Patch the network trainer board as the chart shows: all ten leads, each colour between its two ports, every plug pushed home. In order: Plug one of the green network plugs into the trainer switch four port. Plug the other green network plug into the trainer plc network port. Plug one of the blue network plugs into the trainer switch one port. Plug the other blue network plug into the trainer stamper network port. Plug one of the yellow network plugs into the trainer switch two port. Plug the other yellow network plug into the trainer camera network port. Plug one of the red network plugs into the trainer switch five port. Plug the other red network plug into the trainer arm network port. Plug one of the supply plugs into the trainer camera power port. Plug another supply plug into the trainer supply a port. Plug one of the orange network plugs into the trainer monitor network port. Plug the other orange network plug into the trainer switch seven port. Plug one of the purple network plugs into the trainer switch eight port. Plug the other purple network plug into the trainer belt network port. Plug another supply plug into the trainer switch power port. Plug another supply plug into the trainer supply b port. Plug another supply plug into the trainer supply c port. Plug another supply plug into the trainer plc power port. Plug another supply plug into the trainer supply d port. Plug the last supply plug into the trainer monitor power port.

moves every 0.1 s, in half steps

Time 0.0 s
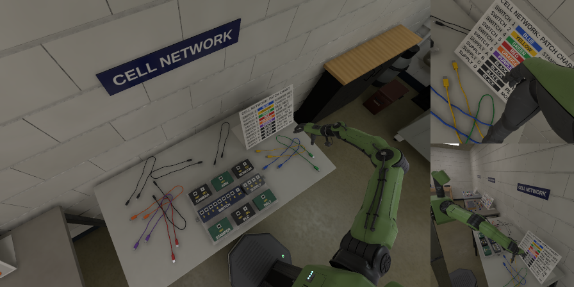C565 R635762381500600500427500568096t515488623i521606624m504606625r487607622e661671310

hold
Rm500498500
Ri498500500m500481499r500489501
Ri496500500m500456485r500458494
Ri495500500m502445462r502437467
Rm502460457r503450448
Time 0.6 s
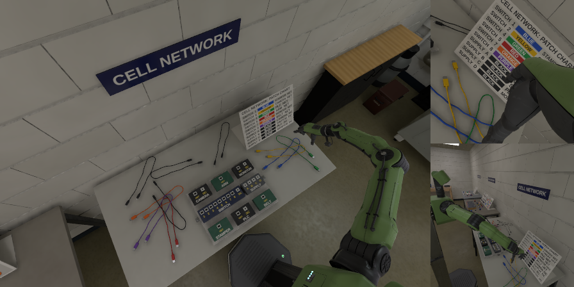C565 R635762381500600500427500569076t515488623i517605624m505552598r488549602e661671310

Ri498500500m502483470r502479458
Rr501497480
Rm500499494r500499493
Rm500500495r500500495
E492504
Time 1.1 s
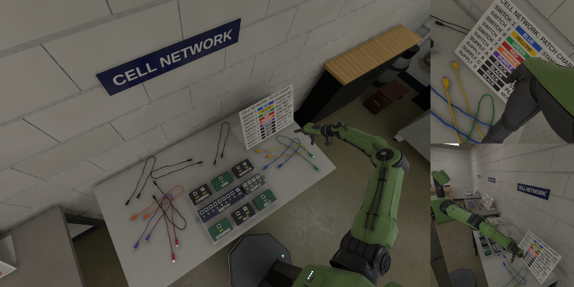C565 R635762381500600500427500569072t515488623i515605624m506543575r490540567e661671310

E475512
E460520
E460520
hold
hold
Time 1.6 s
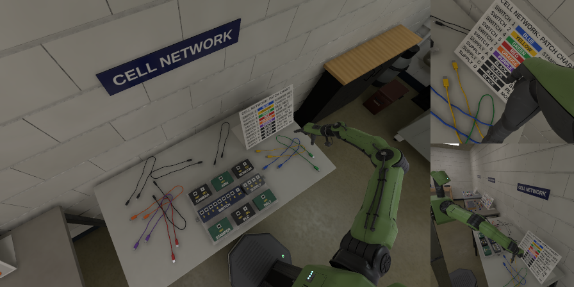C565 R635762381500600500427500569072t515488623i515606624m506543574r490540566e661671310

hold
hold
hold
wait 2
R488492498497496503500t500507502i500493502
R475482494494492504500t500512501i500489501
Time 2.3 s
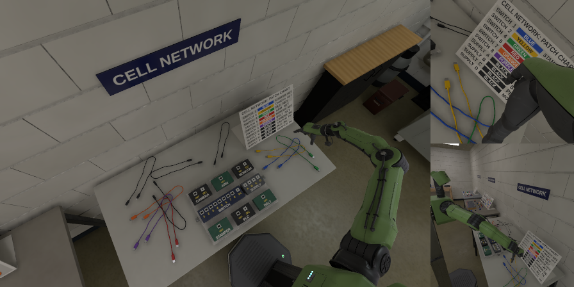C565 R634761381498600498426500567066t515491624i515601625m506543574r490540566e661671310

R463472492492488506500i500488501
R451464488489486509500t500511500i500488500
R442458483484484510500t500511500i500488500
R435450479482480511500t500513500i500488500
R430440475482478511500t500511500i500488500
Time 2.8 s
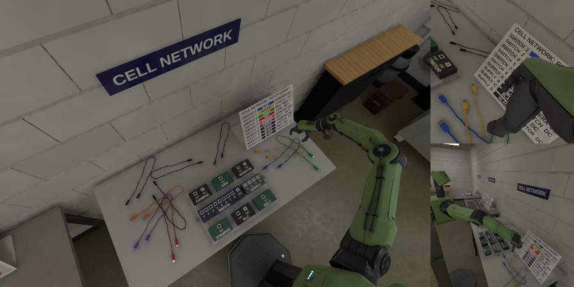C565 R619750376492598485416501555036t515511625i515581625m506543574r490540566e655665312

R430434470484478511500t500510500i500488500
R430432464484480511500t500509500i500490500
R431430460482480511500t500509500i500495500
R436430458482480509500t500500499i500496499
R439428457484478510500t500506499i500490498m500500498r500501498
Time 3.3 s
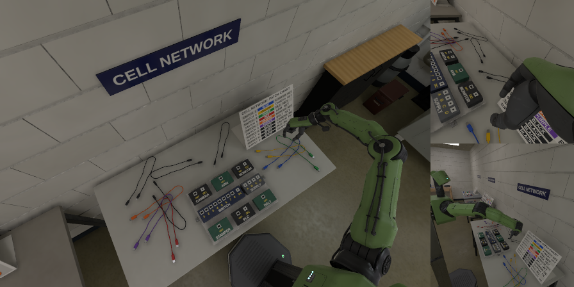C565 R600731366488594468407500537020t515521624i516569625m506543574r490540566e648655314

R441428455485480508500t500500499i500499500m500501500r500501500
R444428454485482506500t500507499i500496499m500500499r500500499
R452434455488484504500t500501501i500504501m500500502r500500501
R463444458490486505500t500502500i500498500m500500501
R479466474492492504500t501507499i501493499m500500498r500500498
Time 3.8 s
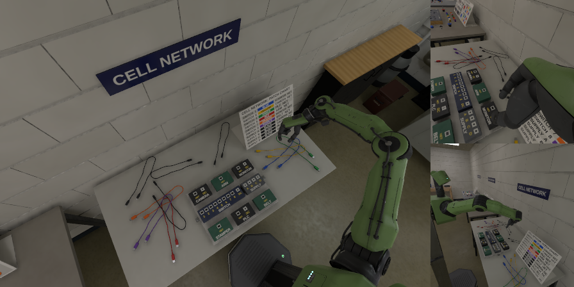C565 R587714355489589456402499522014t515526624i516566625m506543574r490541566e644646313

Rt500499500i499502500m500501500r500499500
Rm500500501r500500501
R502500501t499496501
hold
B500500504
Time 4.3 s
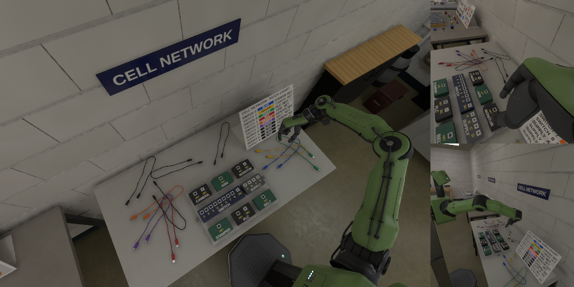C565 R587713354489589455402499522016t515525624i515568625m506543574r490541566e644645313

B500500512
B500500521
R496500501 B500500529
B500500536
R496500499 B500500543
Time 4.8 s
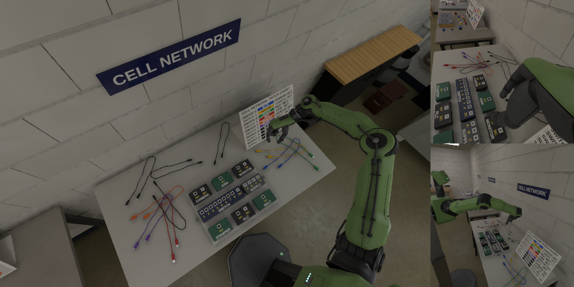C565 R571713352493589454401499512016t515525624i515568625m506543574r490541566e634645316

B500500550
B500500557
B500500563
R497500498 B500500568
R497500498501498498500 B500500572
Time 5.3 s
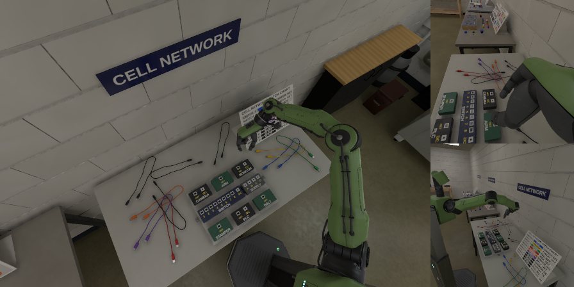C565 R535714341504589454401499489016t515525624i515568625m506543574r490541566e606645320

B500500576
B500500579
B500500581
B500500582
B500500582
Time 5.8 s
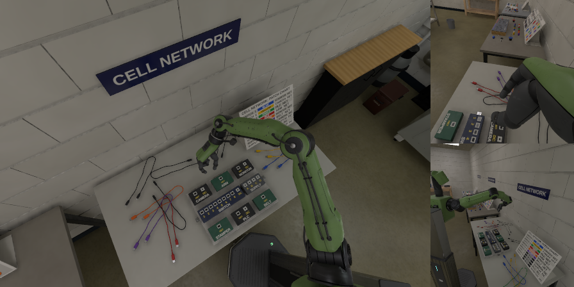C565 R494714315519589458409500459016t515525624i515568625m506543574r490541566e568645316

B500500582
B500500581
B500500579
B500500575
B500500571
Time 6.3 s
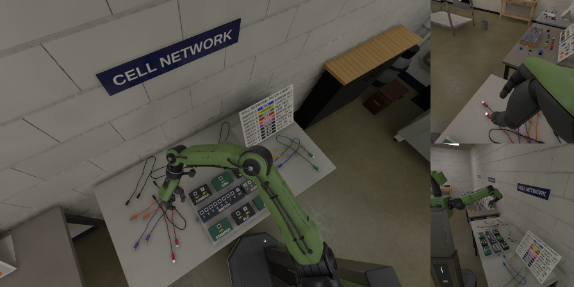C565 R463714278530589466425500434016t515525624i515568625m506543574r490541566e533645301

B500500567
B500500562
B500500556
B500500550
B500500543
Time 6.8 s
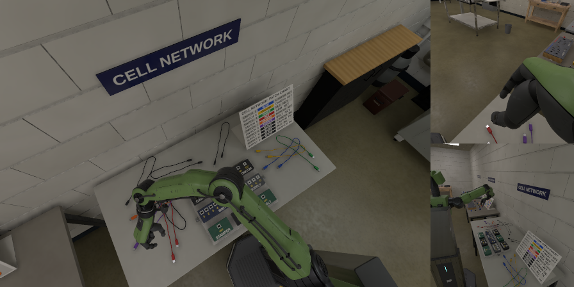C565 R448714247537589473441500419016t515525624i515568625m506543574r490541566e511645283

R500500502 B500500535
B500500527
B500500519
R500500502498502500500 B500500511
B499500503
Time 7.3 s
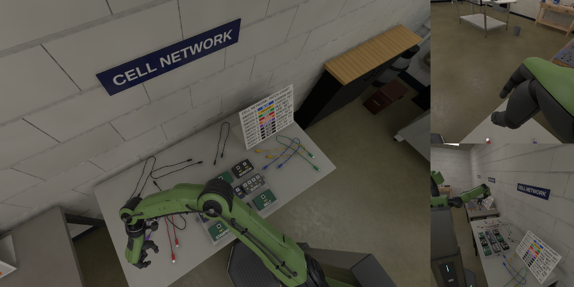C565 R445714235539589475447499415016t515525624i515568625m506543574r490541566e503645275

B494500500
R502498502 B485500499
B476500499
B467500499
B460500500
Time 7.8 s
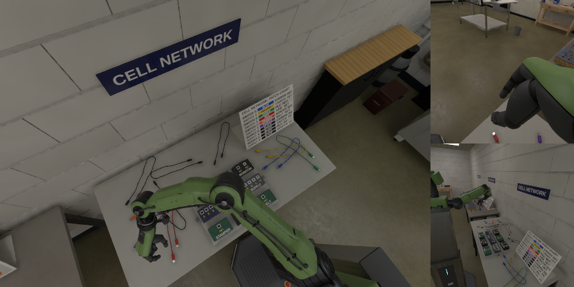C565 R455714241539589475447499415016t515525624i515568625m506543574r490541566e512645280

B453500500
B447500500
B441500500
B437500500
B433500499
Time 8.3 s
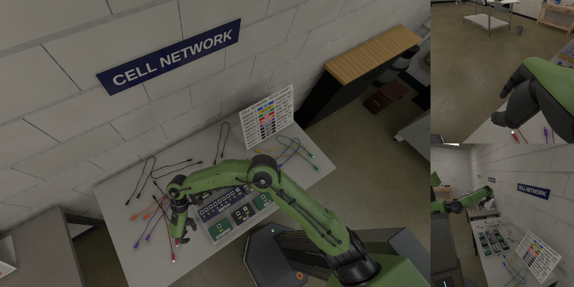C565 R483714255539589475447499415016t515525624i515568625m506543574r490541566e538645293

B431500499
B430500500
B431500500
B432500500
B434500500
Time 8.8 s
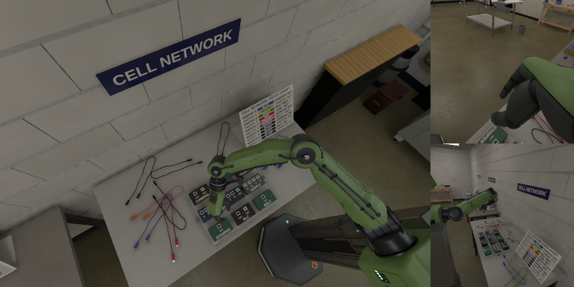C565 R517713273539589475447499415016t515525624i515568625m506543574r490541566e572645311

B438500500
B443500499
B448500499
B454500500
B462500500
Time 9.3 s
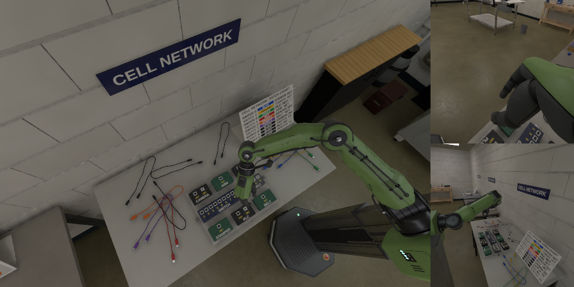C565 R543713287538589475447499416016t515525624i515568625m506543574r490541566e599645325

B471500500
B479500500
B487500500
B495500499
B500500493
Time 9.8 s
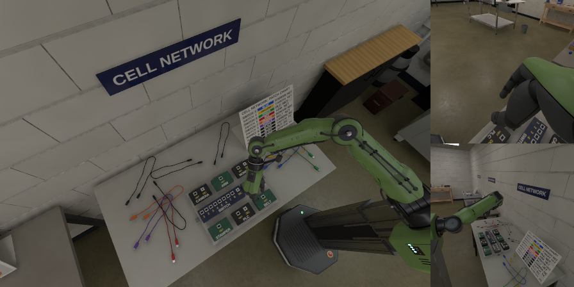C565 R550713291538589474446499416016t515525624i515568625m506543574r490541566e608645330

B501500484
B501500473
B500500463
R504498506 B500500453
B500500445
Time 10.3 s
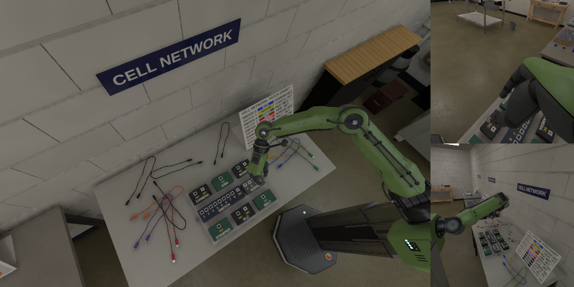C565 R556713311535589470436499423016t515525624i515568625m506543574r490541566e617645340

R500500502 B500500438
B500500432
B500500427
B500500424
B500500422
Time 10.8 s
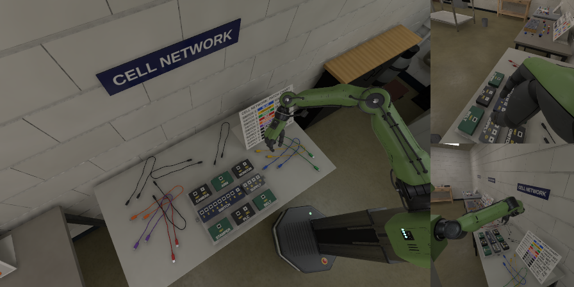C565 R578714348526589461418499443016t515525624i515568625m506543574r490541566e644645359

B500500420
B500500420
B500500422
B500500425
B500500430
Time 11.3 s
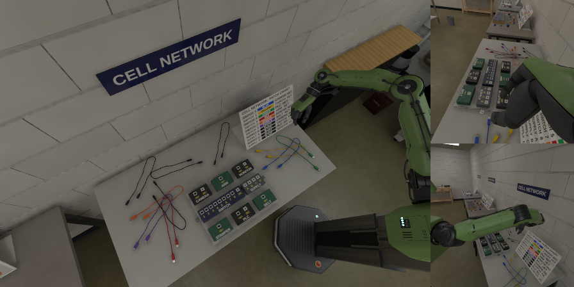C565 R613714380513589456405499470016t515525624i515568625m506543574r490541566e679645372

B500500436
B500500442
B500500450
B500500459
R497500497 B500500468
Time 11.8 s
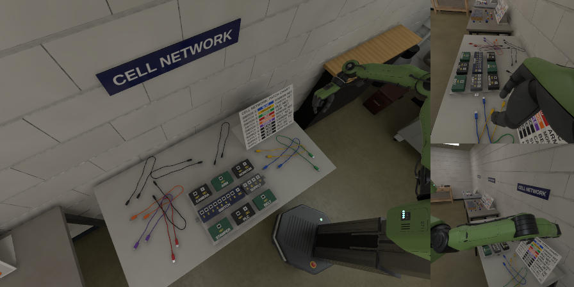C565 R640714395504589454401499489016t515525624i515568625m506543574r490541566e705645375

B500500478
B500500488
R497500498
hold
hold
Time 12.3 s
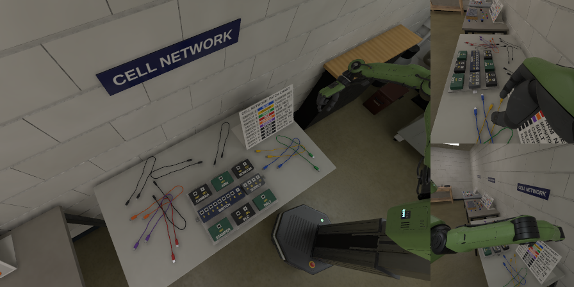C565 R644714397503589454400499492016t515525624i515568625m506543574r490541566e711645374

hold
hold
hold
R500504500
R498510499e500512500
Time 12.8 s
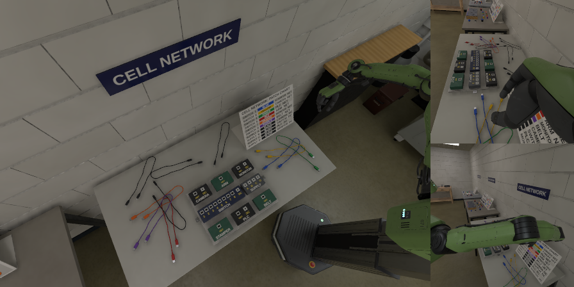C565 R644714397503589454400499492016t515525624i515568625m506543574r490541566e711645374

R498520499e500522500
R500526500e500528500
R500532500e500532500
R500540500e500540500
R500548500e500546500
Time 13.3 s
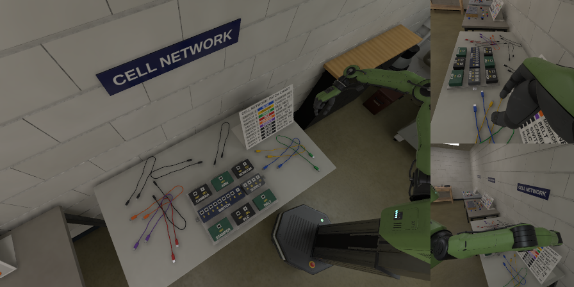C565 R644723397503589454400499492016t515525624i515568625m506543574r490541566e711654374

R500554500e502548501
R498552499e502546501
R498548499e500544500
R500546500e500544500
R500544500e500544500
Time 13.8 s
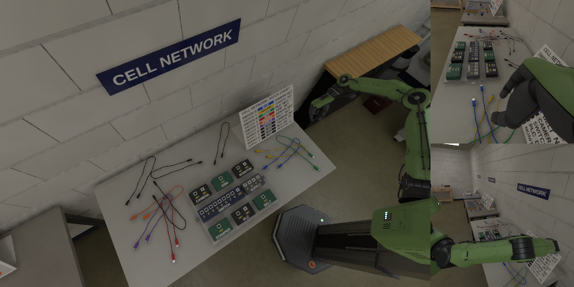C565 R644737397503589454400499492016t515525624i515568625m506543574r490541566e711667374

R499542502e500544500
R497542500e500542500
R498544499e500544500
R500544500e500544500
R500544500e500544500
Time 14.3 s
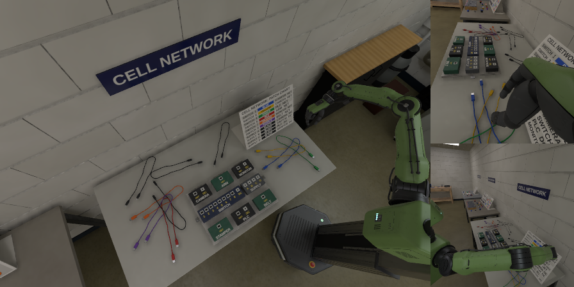C565 R644749397503589454400499492016t515525624i515568625m506543574r490541566e711679374

R500546500e500544500
R498546499e500544500
R498546499e500544500
R500546500e500544500
R499544502e500544500
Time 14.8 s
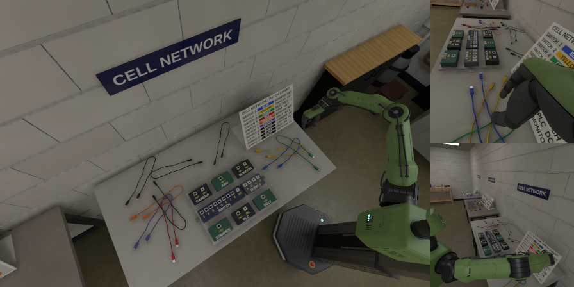C565 R644762397503589454400499492016t515525624i515568625m506543574r490541566e711692374

R499544502e500544500
R500546500e500544500
R498544499e500544500
R498544499e500544500
R500544500e500544500
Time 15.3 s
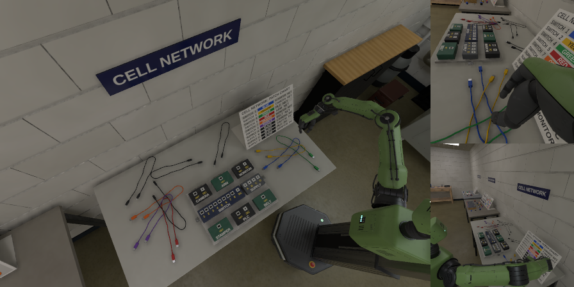C565 R644774397503589454400499492016t515525624i515568625m506543574r490541566e711704374

R500546500e500546500
R500546500e500544500
R500546500e500544500
R500546500e500544500
R497542500e500542500
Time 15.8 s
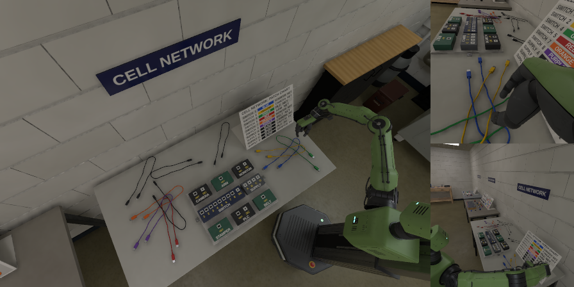C565 R644787397503589454400499492016t515525624i515568625m506543574r490541566e711717374

R497534500e500540500
R500526500e500534500
R500520500e500522500
R500512500e500512500
hold
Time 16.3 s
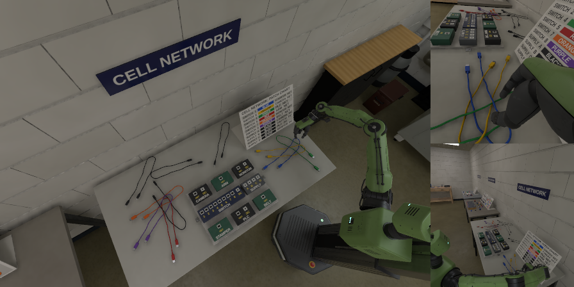C565 R644793397503589454400499492016t515525624i515568625m506543574r490541566e711724374

hold
R495494467494492498500
R492490433487482498500
R499496413484476496500
R511506409482472494500
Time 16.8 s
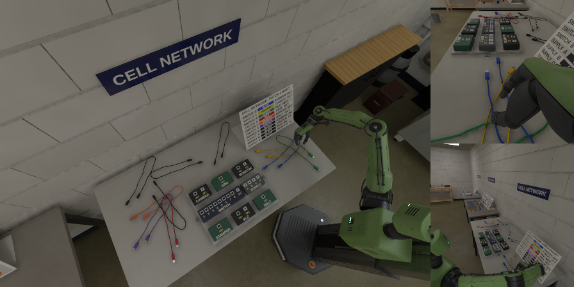C565 R644791382512584447402500478016t515525624i515568625m506543574r490541566e710722373

R527518421480470493500
R539526435480470493500
R546532449480468493500
R548534458483468493500
R548532463483468493500
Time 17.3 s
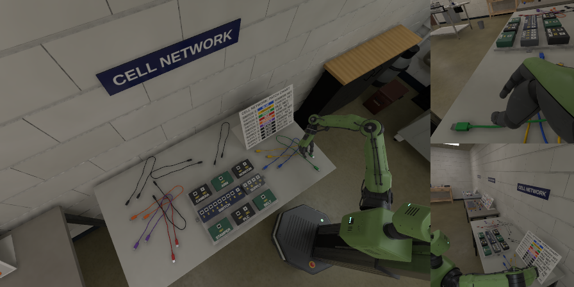C565 R656799367534572440413500451016t515525624i515568625m506543574r490541566e707725374

R548530468481468492500
R542526476484472491500
R534520483487476493500
R520510490492486497500
hold
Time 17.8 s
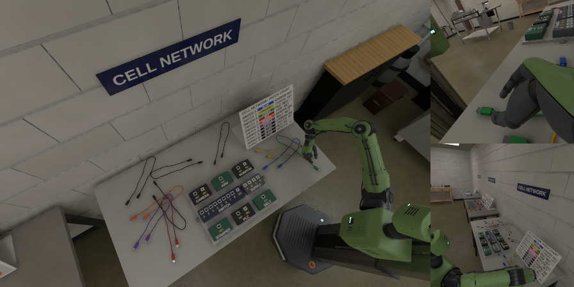C565 R665804362550563441425497434016t515525624i515568625m506543574r490541566e699728375

hold
R500500500
hold
R500490500e498490499
R500476500500500500500e500476500
R501468498e500468500
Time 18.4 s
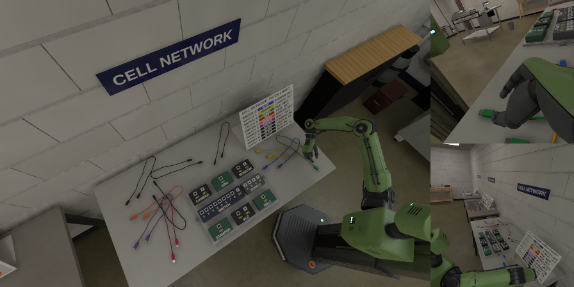C565 R665800362550563441425498434016t515525624i515568625m506543574r490541566e699726375

R501474498e500474500
R500488500
hold
hold
hold
hold
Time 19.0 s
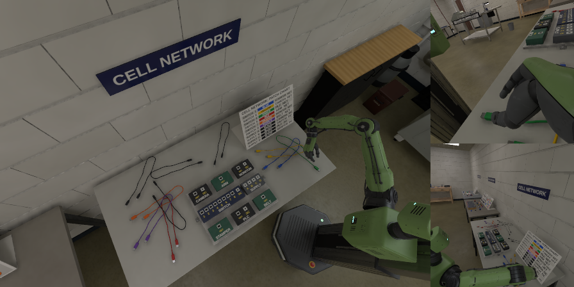C565 R665798362550563441425498434016t515525624i515568625m506543574r490541566e699722375

R505514489498500499500
R511532478498500496500
R513538472498500496500
R513536472498498496500
R513534475
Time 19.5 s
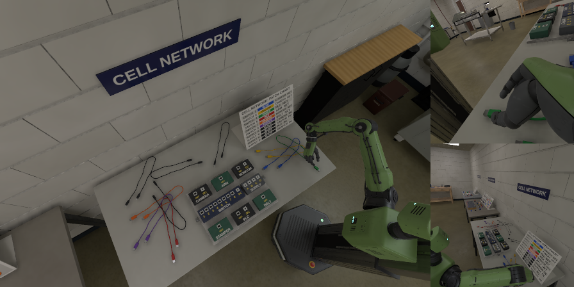C565 R668805357552561440425498434016t515525624i515568625m506543574r490541566e698725376

R511530478
R510526483
R508522489
R505518494
R504514495502500501500
